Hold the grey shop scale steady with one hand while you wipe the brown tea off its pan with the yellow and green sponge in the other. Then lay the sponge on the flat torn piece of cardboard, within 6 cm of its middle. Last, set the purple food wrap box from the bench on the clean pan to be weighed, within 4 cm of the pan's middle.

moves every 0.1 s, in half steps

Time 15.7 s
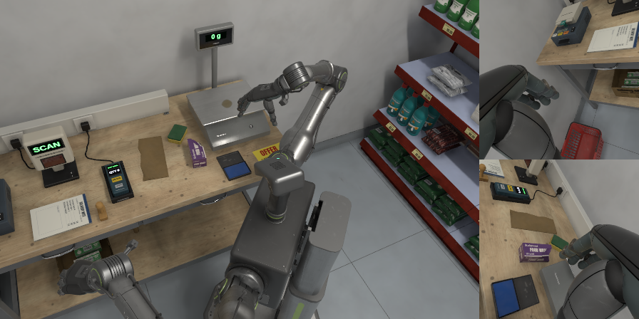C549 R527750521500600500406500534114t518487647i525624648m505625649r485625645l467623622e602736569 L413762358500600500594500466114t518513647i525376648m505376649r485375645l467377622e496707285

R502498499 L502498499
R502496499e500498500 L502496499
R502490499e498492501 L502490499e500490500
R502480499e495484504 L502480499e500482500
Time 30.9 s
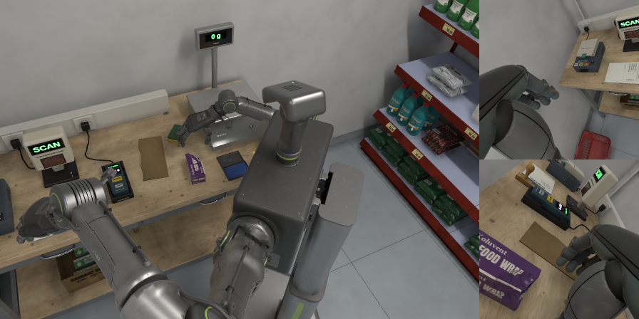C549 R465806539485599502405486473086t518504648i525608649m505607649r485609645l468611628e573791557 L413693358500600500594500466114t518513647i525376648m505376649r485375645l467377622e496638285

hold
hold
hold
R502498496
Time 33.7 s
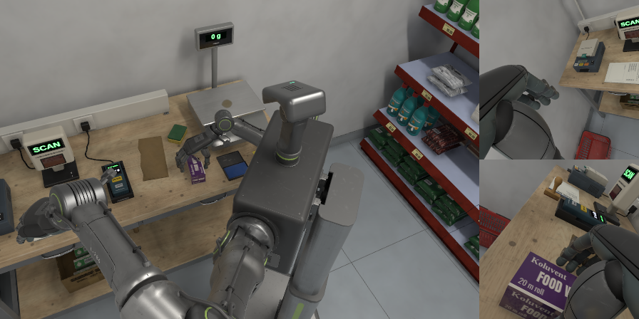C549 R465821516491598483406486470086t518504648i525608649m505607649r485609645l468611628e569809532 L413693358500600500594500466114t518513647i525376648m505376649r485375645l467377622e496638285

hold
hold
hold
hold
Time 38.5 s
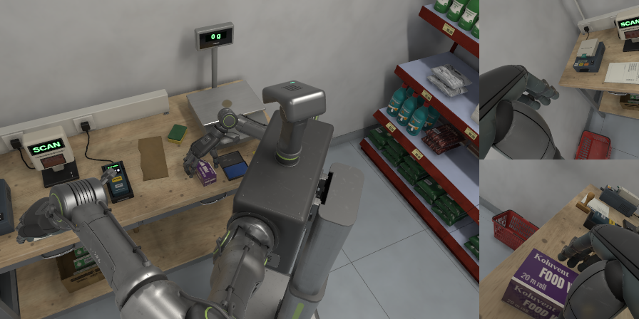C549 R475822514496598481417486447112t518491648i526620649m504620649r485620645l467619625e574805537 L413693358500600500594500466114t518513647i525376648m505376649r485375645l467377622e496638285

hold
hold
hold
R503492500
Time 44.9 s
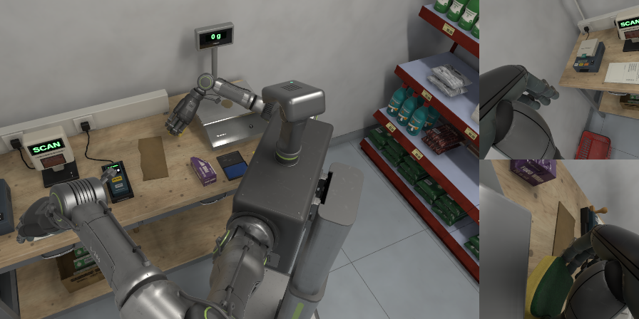C549 R443810571447583518477506403074t518511648i525603650m505602649r485597645l467599630e551782566 L413693358500600500594500466114t518513647i525376648m505376649r485375645l467377622e496638285

R535372531508502501500t500502500
R551376538510504497500t500502500
R575392545510508490500i500498500
R594410550509512482500t500502500m500499500
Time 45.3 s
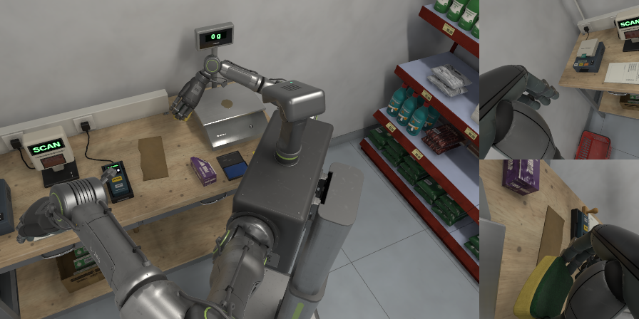C549 R450793577449583523475511404075t518510648i525603650m505602649r485597645l467599630e558767577 L413693358500600500594500466114t518513647i525376648m505376649r485375645l467377622e496638285

R610432553507516474500
R619450555505518468500
R625468556501520463500i500498500
R629482558501524460500
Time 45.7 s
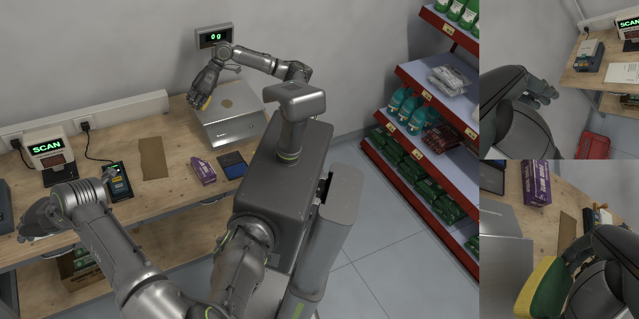C549 R471784587468590530468519407076t518509648i525604649m505602649r485597645l467599630e572748585 L413692358500600500594500466114t518513647i525376648m505376649r485375645l467377622e496638285

R629490558500526459500
R629496558499528457500
R628498556497530458500
R627498554497532458500
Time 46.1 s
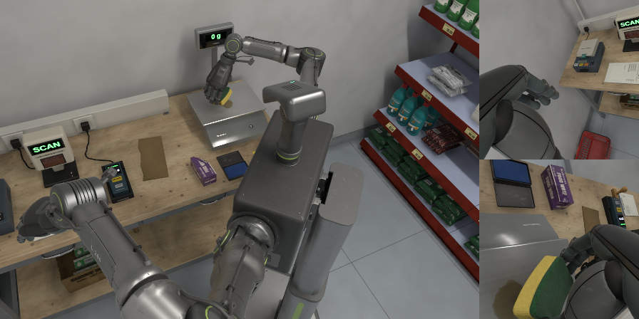C549 R492784596493595532459526413076t518509648i525604649m505602649r485597645l467599630e583732587 L413693358500600500594500466114t518513647i525376648m505376649r485375645l467377622e496638285

R622498553496532460500
R620498552497534461500
R617498552497536461500
R616496550495536463500
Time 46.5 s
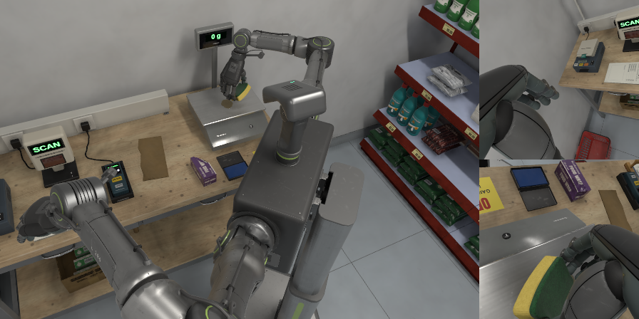C549 R512785605519594528450534421076t518509648i525604649m505602649r485597645l467599630e589719586 L413692358500600500594500466114t518513647i525376648m505376649r485375645l467377622e496638285

R613496550497538464500
R612494549496540467500
R609494548498540468500
R606494548497542471500
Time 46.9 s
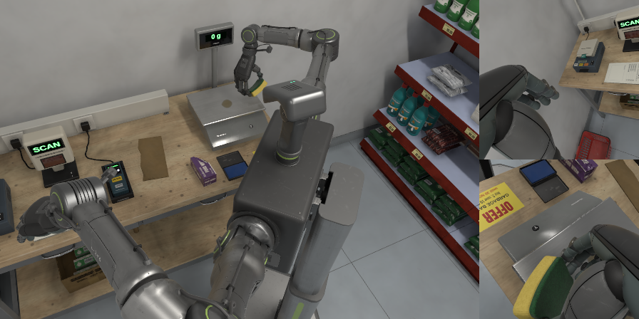C549 R529784612539590521441541430076t518509648i525604649m505602649r485597645l467599630e593710585 L413692358500600500594500466114t518513647i525376648m505376649r485375645l467377622e496638285

R602496549497544474500
R599498549495546475500
R596500548496546480500
R590504548498546481500
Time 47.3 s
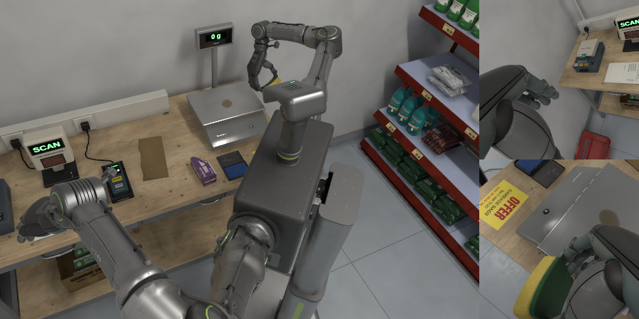C549 R547784621555584505431549447076t518509648i525604649m505602649r485597645l467599630e595706584 L413692358500600500594500466114t518513647i525376648m505376649r485375645l467377622e496638285

R581514543499544486500
R569528537500540490500
R550548527499532493500
R534566516499522496500
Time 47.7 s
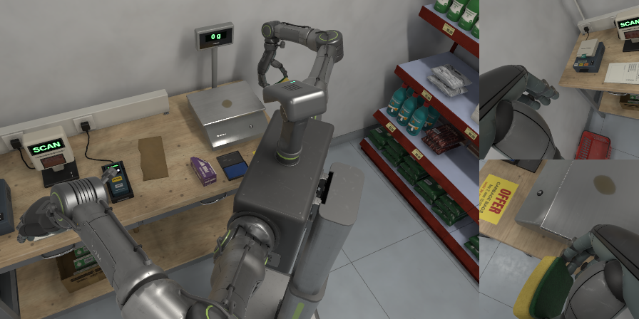C549 R558789626559580491424552462076t518509648i525604649m505602649r485597645l467599630e597710584 L413692358500600500594500466114t518513647i525376648m505376649r485375645l467377622e496638285

R516582507
R506592501502504499500
R497594497
R496588495
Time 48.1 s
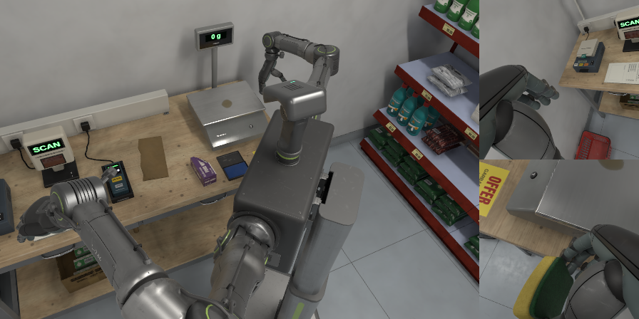C549 R559804627559580489423553465076t518509648i525604649m505602649r485597645l467599630e597726583 L413692358500600500594500466114t518513647i525376648m505376649r485375645l467377622e496638285

R496568495
R499548496
R499526496
R500512497
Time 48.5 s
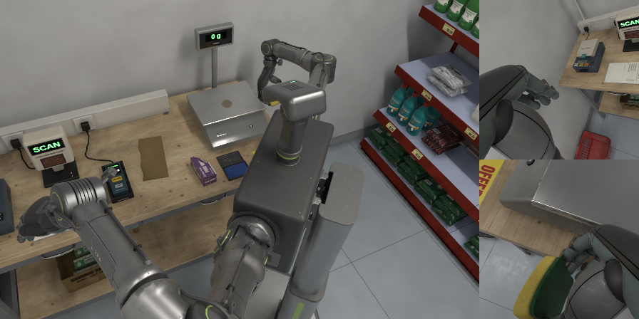C549 R558812627559580489423553465076t518509648i525604649m505602649r485597645l467599630e595735582 L413692358500600500594500466114t518513647i525376648m505376649r485375645l467377622e496638285

hold
hold
hold
hold
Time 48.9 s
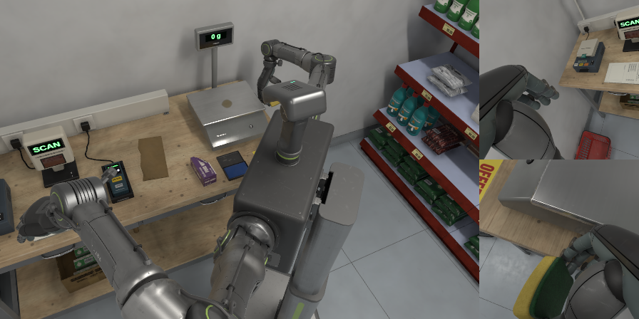C549 R558812627559580490423553465076t518509648i525604649m505602649r485597645l467599630e595736582 L413692358500600500594500466114t518513647i525376648m505376649r485375645l467377622e496638285

hold
R502496496
hold
hold
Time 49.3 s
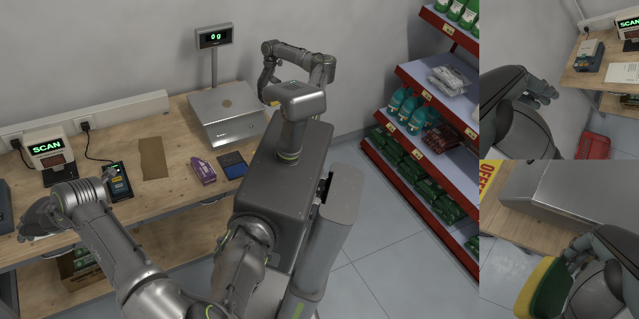C549 R558812627559580490423553465076t518509648i525604649m505602649r485597645l467599630e595736582 L413692358500600500594500466114t518513647i525376648m505376649r485375645l467377622e496638285

R502496496
hold
hold
hold
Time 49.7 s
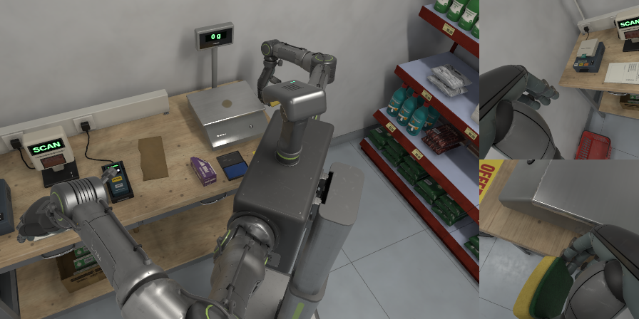C549 R558812627559580490423553465076t518509648i525604649m505602649r485597645l467599630e595735582 L413692358500600500594500466114t518513647i525376648m505376649r485375645l467377622e496638285

Lt506497501i500497499m500499500
Lt540472501i502485493m500490499r500496499
Lt567437486i504468481m500473494r498484495l497495497
Lt561407462i506461472m500457483r496470486l493491494
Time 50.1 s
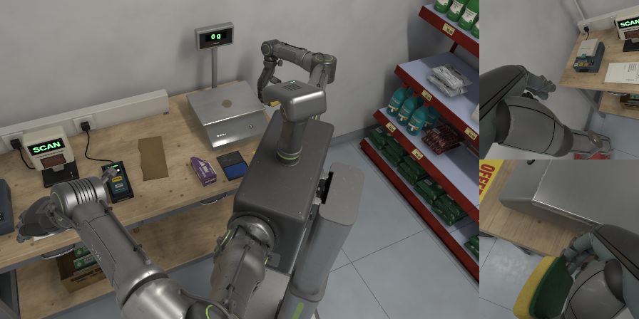C549 R558812627559580490423553465076t518509648i525604649m505602649r485597645l467599630e595735582 L413692358500600500594500466097t576470642i528355639m505355646r484363642l465374621e496638285

Lt516399445i505468474m500462480r495463477l489484487
Lt482426456m501473481r497477483l490483484
Lm501486488r498488490l493487487
Lt484487494r499493492
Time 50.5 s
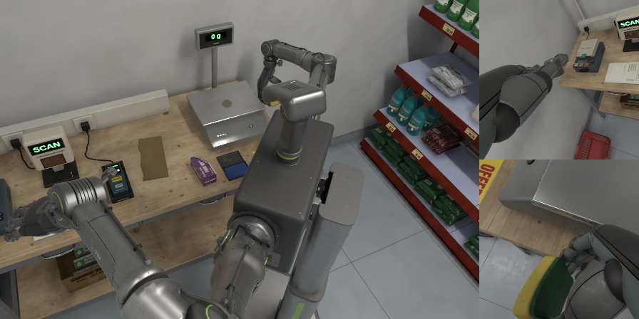C549 R558812627559580490423553465076t518509648i525604649m505602649r485597645l467599630e595735582 L413692358500600500594500466036t574381591i531334621m505320624r480333622l455360609e496638285

Lt492496499m500497497r499494494l498495495
R499496496 Li500496495m500499499
R496496495 Lt498499499l499497496
R488498492 Ll499497496
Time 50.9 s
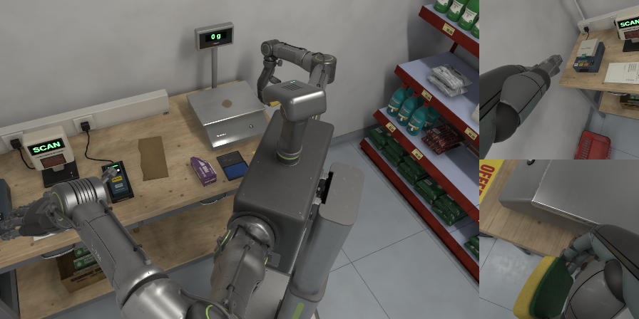C549 R558812626559580490423553465076t518509648i525604649m505602649r485597645l467599630e595735582 L413692358500600500594500466033t566377589i531334621m505317621r479327616l453355603e496638285

R481498490 Li501496495l500499498
R475498485 L500504497503502500500
R469496481 L497510497504506499500
R464496478 L490522498510512497500
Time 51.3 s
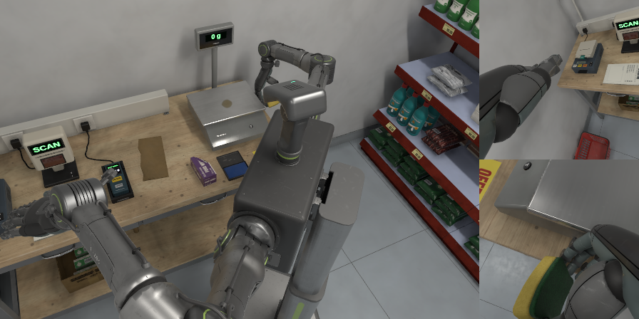C549 R555812625559580490423553465075t518509648i525604649m504600650r485597645l467599630e594736582 L413693359501600501593500464034t566377589i532333620m505317621r479327616l453354602e495639284

R457496476 L483538498516520495500
R450496473t500503500 L476552502521524494500
R442496473 L470562501522526492500
R438494471 L466564502523526494500e380684428
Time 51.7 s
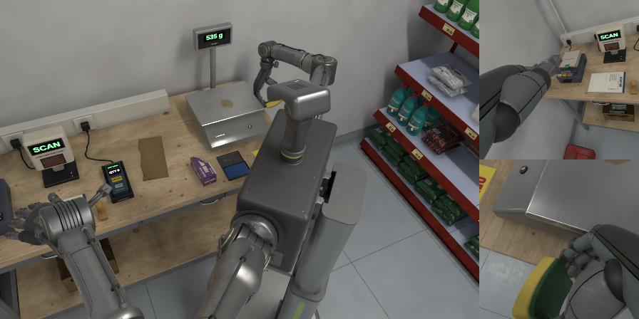C549 R552812623557581487420551468074t518508648i525603649m504596650r485597645l467599630e595737582 L411700361504599511588502453034t566377589i532333620m505317621r479327616l453354602e483655274

R432494470 L462568513522530495500e409648455
R432494470 L461578522526534497500e430610471
R440494471 L467582526526536497500
R449494475 L475576533524534498500
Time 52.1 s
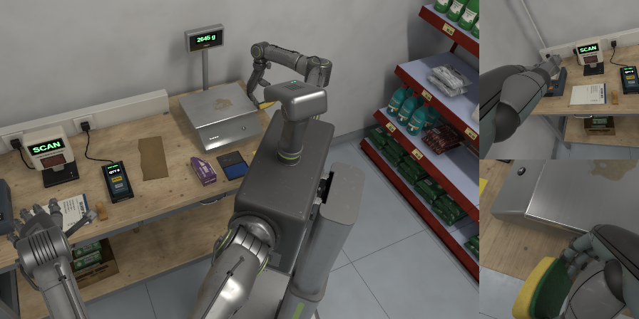C549 R544812620558581487421552467074t518508648i525603649m504597650r485597645l467599630e591740583 L406712365510597523578507438034t566377589i532333620m505317621r479327616l453354602e471676268

R456494474 L477570539524532501500
R452494472 L475572546524532501500
R448494470 L473578553524534501500
R445492470 L474580560524534504500
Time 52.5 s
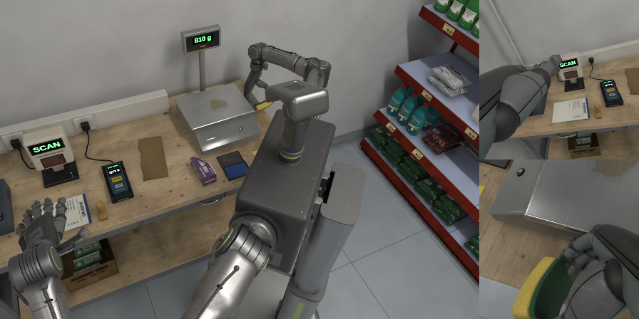C549 R540813618558581486420551468074t518508648i525603649m504596650r485597645l467599630e590742583 L403723373514593533566516426034t566377589i532333620m505317621r479327616l453354602e456705268

R443492471 L475580567523534507500
R443492471 L477580573522534508500
R442494470 L480580580523534510500
R442492470 L480580586522534511500
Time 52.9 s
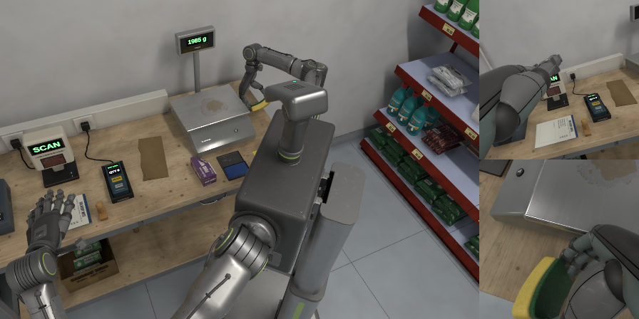C549 R534812616558580487421552468074t518508648i525603649m504596650r485597645l467599630e587745583 L400735386517589542550528418034t566377589i532333620m505317621r479327616l453354602e444735279

R442492470 L483582594521534514500
R441492468 L487580601520534515500
R441492468 L489580610519534518500
R441492468 L491578616518534519500
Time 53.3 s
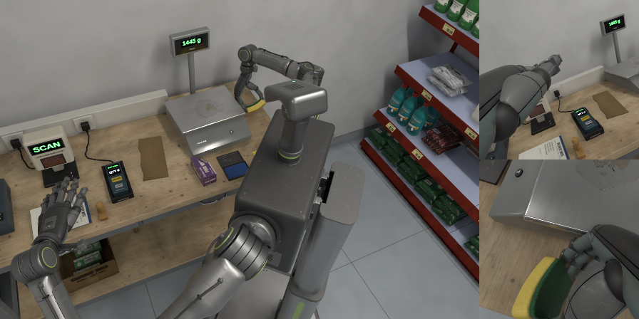C549 R529813613558581486421552468074t518508648i525603650m504597650r485597645l467599630e583748583 L398748403519586548531541414034t566377589i532333620m505317621r479327616l453354602e436761300

R437492466 L495578620518534522500
R437492466 L496576622516534523500
R437492466 L500574624515532524500
R437492466 L501570625513532523500
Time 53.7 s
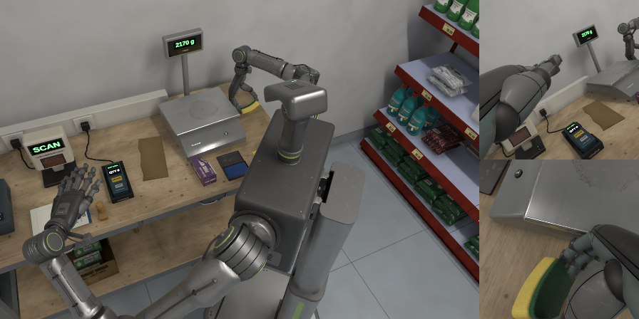C549 R522812610558581487421552468074t518508648i525602650m504597650r485597645l467599630e579751582 L397760424518584551509550414034t566377589i532333620m505317621r479327616l453354602e434780327

R439492467 L505568627512530524500
R439492467 L506568629510532525500
R444492469 L508570627509532526500
R449492472r500499500 L510568626507532528500
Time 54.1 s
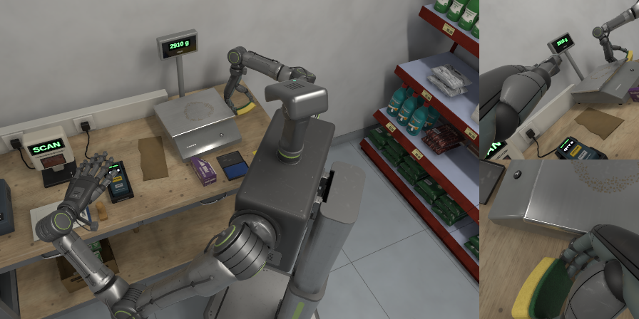C549 R516813608558581486420551468073t518508648i525602650m504596650r485597645l467599630e575754582 L398771445516584553487555417034t566377589i532333620m505317621r479327616l453354602e436790353

R457492476 L511568625507532528500
L516568624507532528500
L521568624506532529500
R481492487 L524568625506532529500
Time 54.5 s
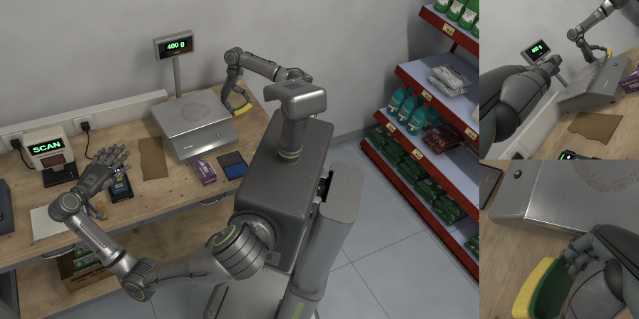C549 R514813607558580487421552467074t518508648i525602650m504597650r485596645l467599630e573756582 L400781463513584553467554423034t566377589i532333620m505317621r479327616l453354602e439792376

R494492492 L528568624504534530500
R507490499 L533570623504534530500
R521478504 L539570621504536530500
R533462509 L545572618504536530500
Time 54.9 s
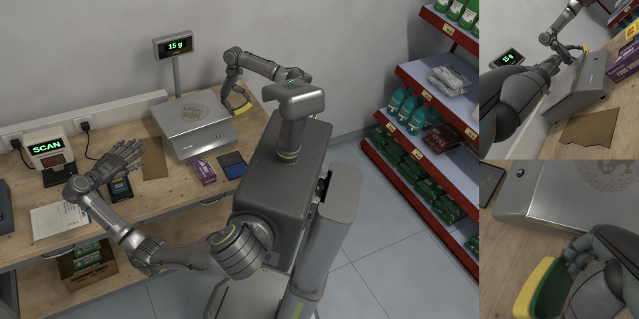C549 R514812607559580488422552466076t518508648i525603649m504601650r485596645l467599630e573755582 L404793483509585552445548432034t566377589i532333620m505317621r479327616l453354602e444789395

R539436513 L552570618504538530500
R536412512 L559572617504538530500
R526396507 L561570610503536529500
R514388501 L559568599501534527500
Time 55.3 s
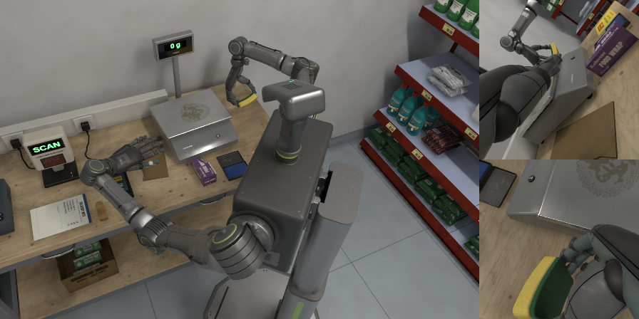C549 R520798609559580490423553465077t518508648i525604649m505602649r485596645l467599630e579744585 L413806505506585552423537449034t566377589i532333620m505317621r479327616l453354602e448784411

R506402498 L550556575500528523500
R501422494 L536542551501522517500
R501450494 L524524530502514512500
R501472494 L514512514
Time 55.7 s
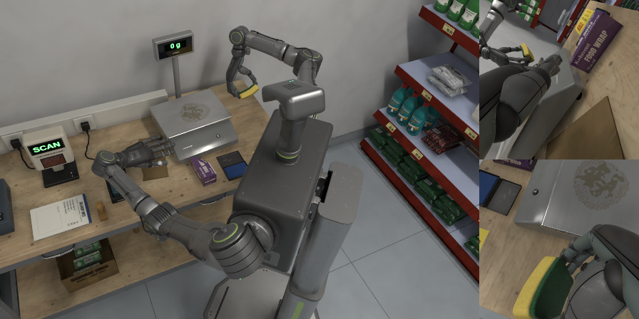C549 R520787609559580490423553465077t518508648i525604649m505602649r485596645l467599630e580734587 L419813513505585552414530459034t566377589i532333620m505317621r479327616l453354602e450779420

hold
hold
hold
hold
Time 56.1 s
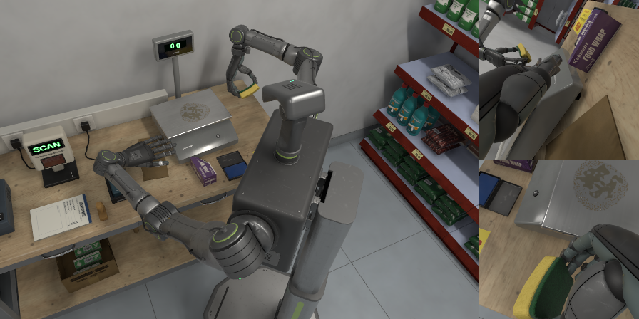C549 R520786609559580490423553465077t518508648i525604649m505602649r485596645l467599630e580733587 L419814514504585552413529459034t566377589i532333620m505317621r479327616l453354602e451778421

R503496497
L502496496
L502494493
hold
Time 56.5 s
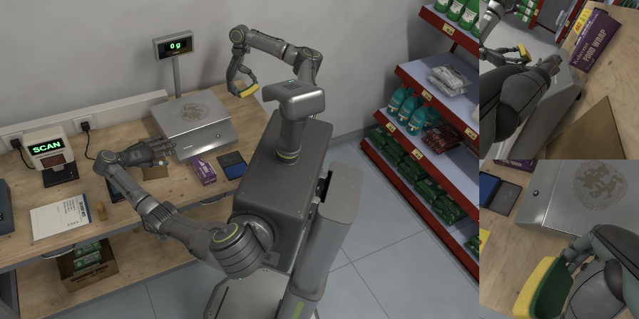C549 R520786609559580490423553465077t518508648i525604649m505602649r485596645l467599630e580733587 L419813514505585552413529459034t566377589i532333620m505317621r479327616l453354602e451779421

hold
hold
hold
R489496496503498503500 L502504499
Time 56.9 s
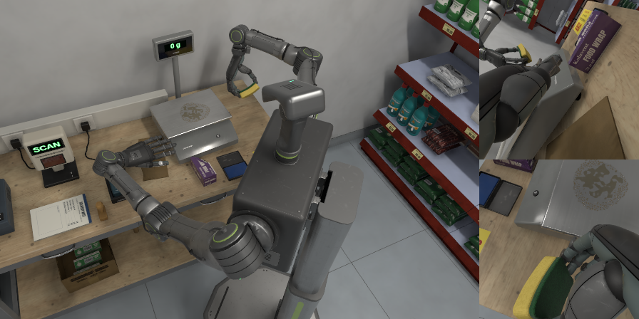C549 R520786609559580490423553465077t518508648i525604649m505602649r485596645l467599630e580733587 L419813514504585552413529459034t566377589i532333620m505317621r479327616l453354602e451779421

R475496495506498508500 L501512502
R448496490513494516500 L502524509
R425496486519492523500 L503534516
R400494481525490531500 L506542521
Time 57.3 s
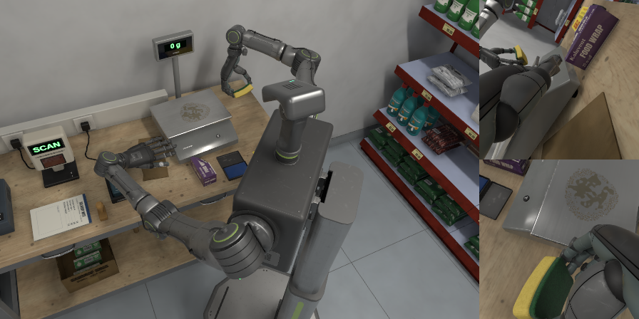C549 R511786609553585497420549466077t518508648i525604649m505602649r485596645l467599630e578735587 L419818516505585552413529459034t566377589i532333620m505317621r479327616l453354602e450778421

R383494474528488534500 L510546522
R377496466532488536500 L512544521
R375500460533488538500 L512540518
R374502456534490539500 L508532516
